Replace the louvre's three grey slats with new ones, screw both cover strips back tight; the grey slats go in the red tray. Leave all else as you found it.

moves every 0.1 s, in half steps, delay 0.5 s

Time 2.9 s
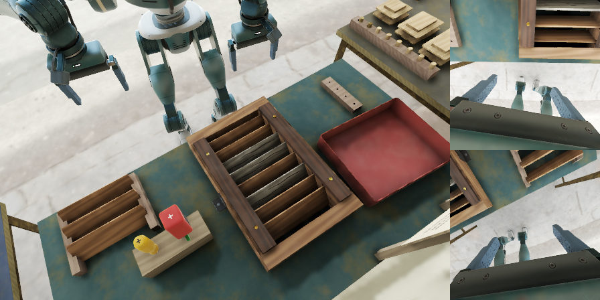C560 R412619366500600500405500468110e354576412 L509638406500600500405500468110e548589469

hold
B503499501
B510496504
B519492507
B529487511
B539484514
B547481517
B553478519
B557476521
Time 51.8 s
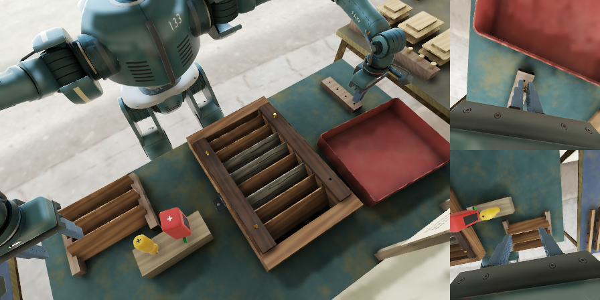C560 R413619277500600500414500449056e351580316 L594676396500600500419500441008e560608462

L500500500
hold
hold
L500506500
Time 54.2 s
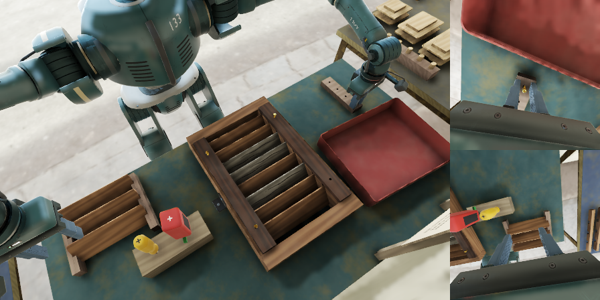C560 R413619277500600500414500449056e351580316 L594681396501600501419501441020e561609461

L450450442e509480465
L434476422
L429494416
L426502414
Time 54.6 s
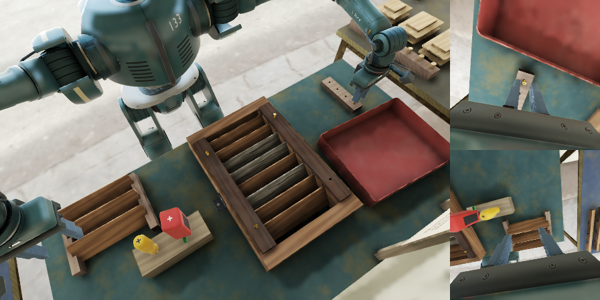C560 R413619277500600500414500449056e351580316 L594668396501600500419501441020e560607463

L426502416
L424500412
L427500415e503486417
L427502415e498486414
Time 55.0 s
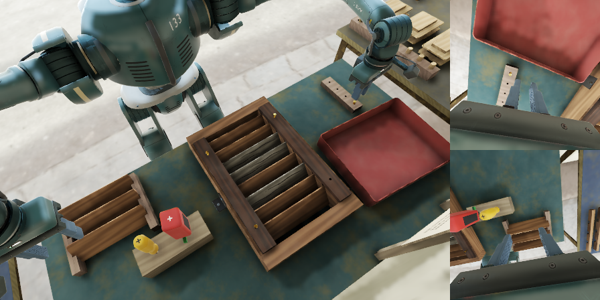C560 R413620277500600500414500449056e351580316 L583659383501600501419501441020e563604453

L427502415e492486415
L426502414
L427500415
L427500415499500502500
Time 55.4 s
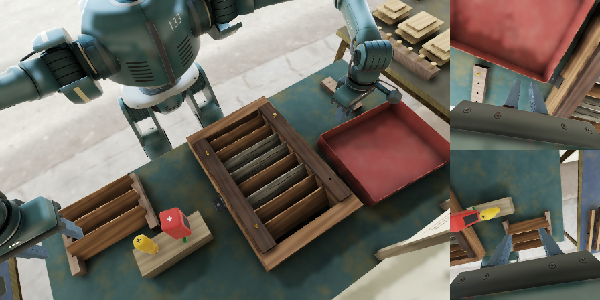C560 R413619277500600500414500449056e351580316 L567659364501600501419501441020e565602436

L426500414
L426502414
L427502415
L427500415
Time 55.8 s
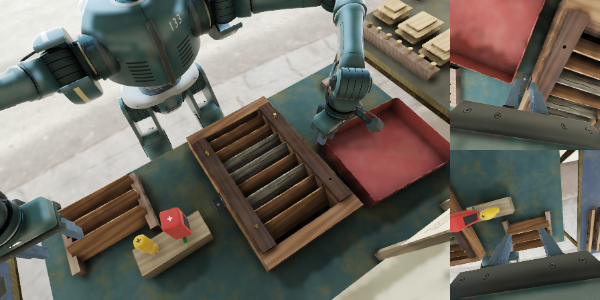C560 R413620277500600500414500449056e351580316 L551659346501600501419501441020e562599417

L427500415
L427502415
L426502414
L427500415
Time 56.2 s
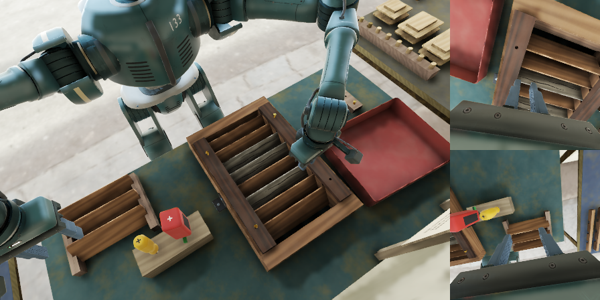C560 R413619277500600500414500449056e351580316 L536660327500600501419501441020e553600396

L433500421
L445506434
L462510453
L481508475
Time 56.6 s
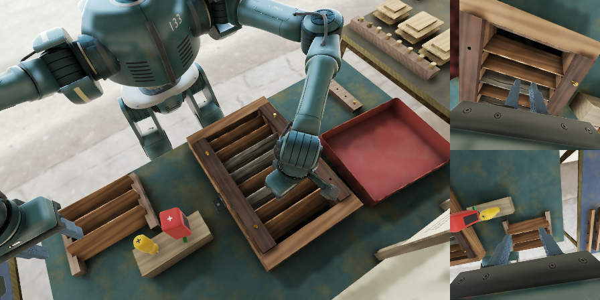C560 R413619277500600500414500449056e351580316 L520660308500600501419501441020e538601378

hold
hold
hold
hold
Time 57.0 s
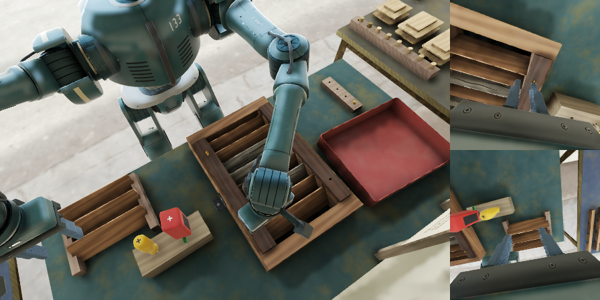C560 R413619277500600500414500449056e351580316 L507660293500600501419501441020e519604366

L502510501
L502518501
L502522501
L500518500
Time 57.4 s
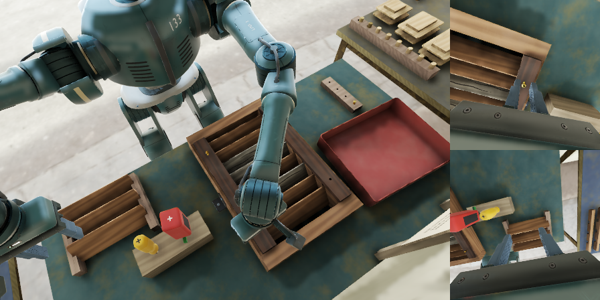C560 R413619277500600500414500449056e351580316 L505661291500600500419501441020e518604365

L500512500
hold
hold
L500498500500500500480
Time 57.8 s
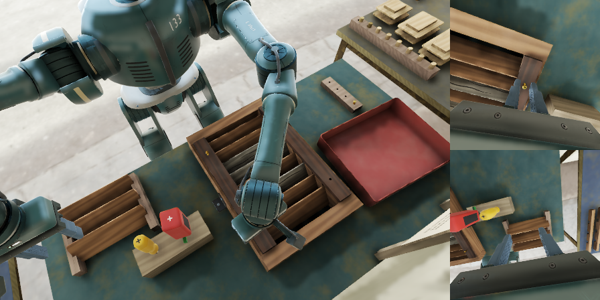C560 R413619277500600500414500449056e351580316 L506663291501600500419501441020e518605365

hold
L500500500
hold
hold
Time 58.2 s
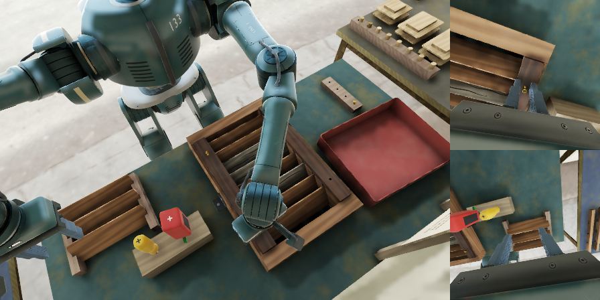C560 R413619277500600500414500449056e351580316 L506666291501600500419501441020e518607365

hold
hold
L500494500
L501486498
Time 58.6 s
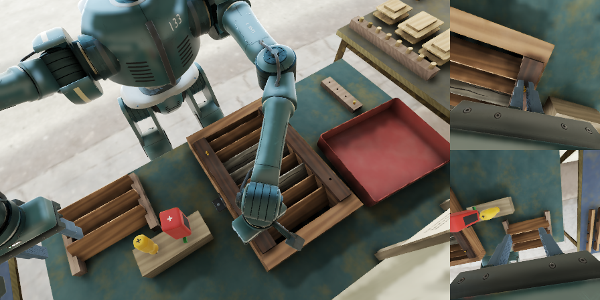C560 R413619277500600500414500449056e351580316 L506665291500600500419500441008e518607365

L501472498
L500462500
L500456500
L500456500
L500472500
L500490500
hold
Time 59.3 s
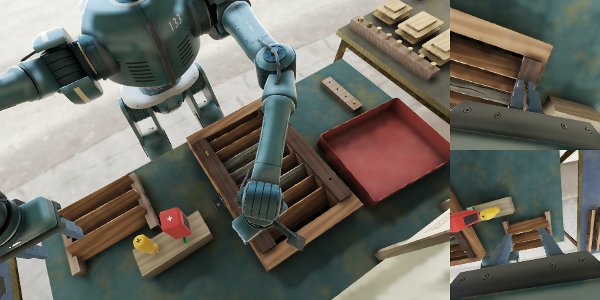C560 R413619277500600500414500449056e351580316 L506661291501600500419501441008e518604365

hold
hold
B499504500
B499510500
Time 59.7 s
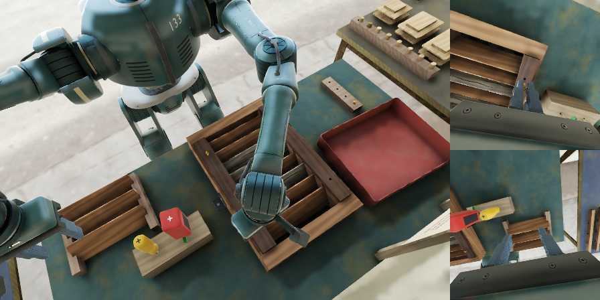C560 R413619277500600500414500449056e351580316 L506654291501600500419501441008e518601365

B498518500
B497524500
B497528499
B497532499
B497534500
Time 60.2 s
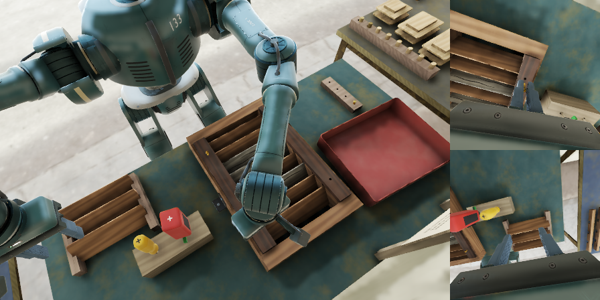C560 R414620278500600500414500449056e352580317 L507654292501600500419501441008e519601366

B496534500
B497532500
B497529500
B498525500
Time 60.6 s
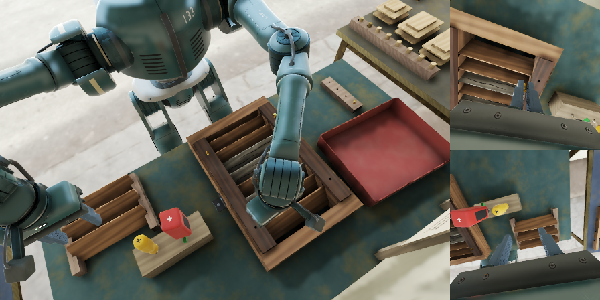C560 R423619285500600500414500449056e361580325 L516654299501600500419501441008e528601373

B498519499
B499512499
B499505500
hold
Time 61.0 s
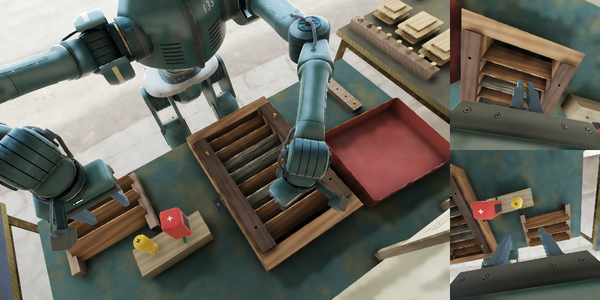C560 R435619293500600500414500449056e373580333 L528654307500600500419500441008e539601381

hold
hold
hold
L513500521
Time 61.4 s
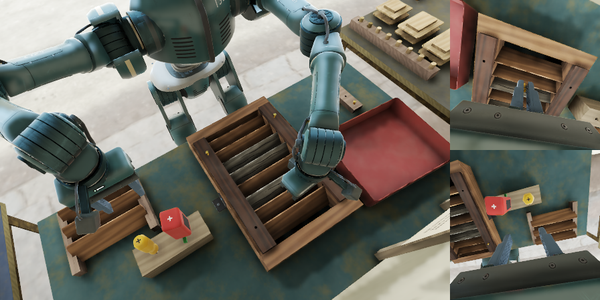C560 R440619297500600500414500449056e377580337 L532654311500600500419500441008e544601385

L527500542
L541498564
L549498581
L553498589
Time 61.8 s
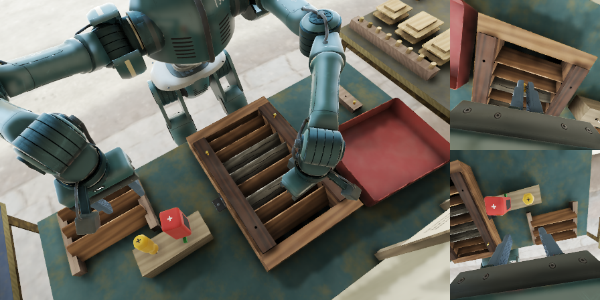C560 R439619297500600500414500449056e377580336 L532654311500600500419501441008e544601385

L555500590
L555500590
L555500590
L555500590
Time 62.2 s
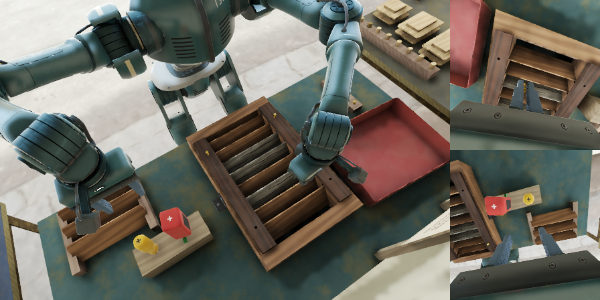C560 R439619297500600500414500449056e377580336 L540654323501600500419500441008e561599395

L557498591
L555498590
L555500590e537498595
L555502590
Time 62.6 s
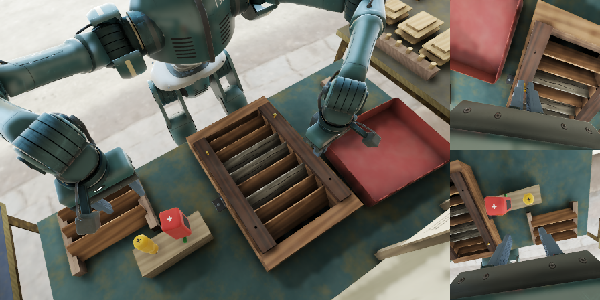C560 R439619297500600500414500449056e377580336 L551654342501600500419500441008e578599413

L554504587
L553512586
L553522586
L551536582
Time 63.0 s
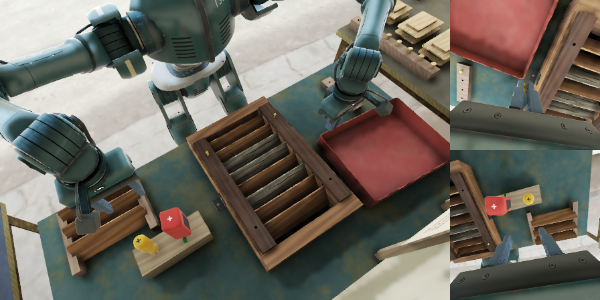C560 R439619297500600500414500449056e377580336 L563654362500600500419500441008e587599433

L548546578
L546554575
L542552570
L534542554
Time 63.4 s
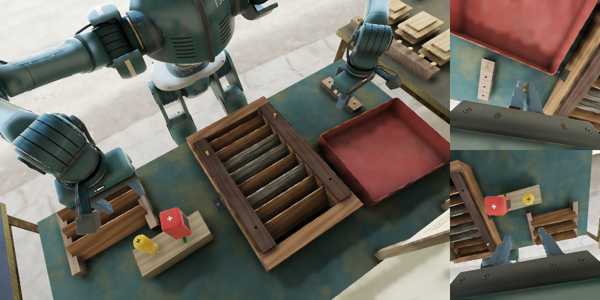C560 R439619297500600500414500449056e377580336 L574657381500600500419500441008e591602454

L520526535
L512514518
L506508509500500500500
hold
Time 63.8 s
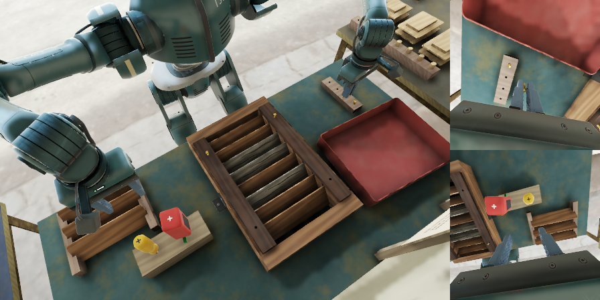C560 R439619297500600500414500449056e377580336 L584667397500600500419500441008e590607472

L502500501
hold
L500500500
hold
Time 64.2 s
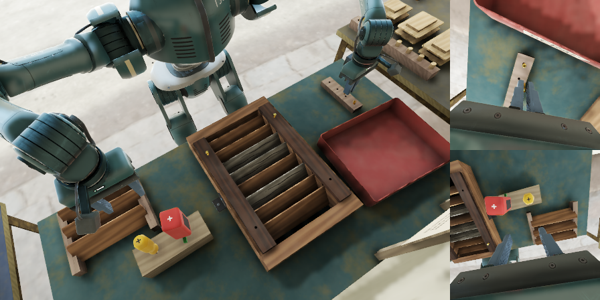C560 R439619297500600500414500449056e377580336 L587672402500600500419500441008e589608477

hold
L505508503
L510514507
L510516509
L509516508
L508514503
L504512498
L501512498
